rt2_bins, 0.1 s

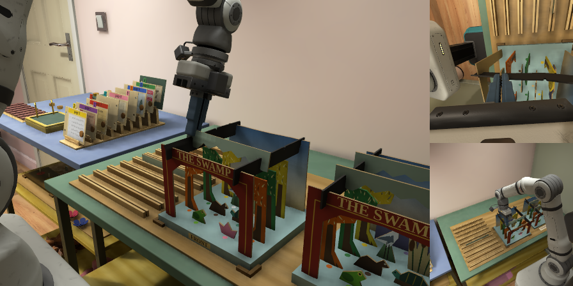R 470 85 194, -34 -1 -94, 94 3 -34, 3. Base. Camera 21 -421 411, 67 66 -34, 70 -71 -1

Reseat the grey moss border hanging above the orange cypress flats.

0 128 128 128 129 120 128 247 128 128 128
